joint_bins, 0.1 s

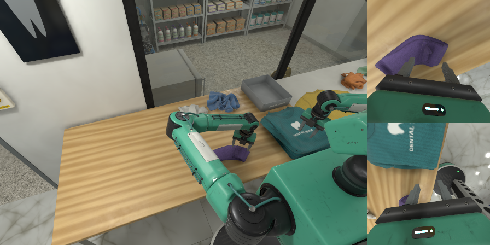R joints 99 76 -101 138 -90 87 -49, 380 -320 220, -1 0 -100, -94 -35 1, 48. L joints 87 13 -108 102 83 -73 50, 482 -36 85, 0 0 -100, -66 -75 0, 74. Torso joints 676. Base. Camera -24 441 990, 64 -19 -74, -30 -95 -2

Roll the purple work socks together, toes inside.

128 128 128 128 128 128 128 112 129 126 127 128 127 126 130 171 128 128 128 128
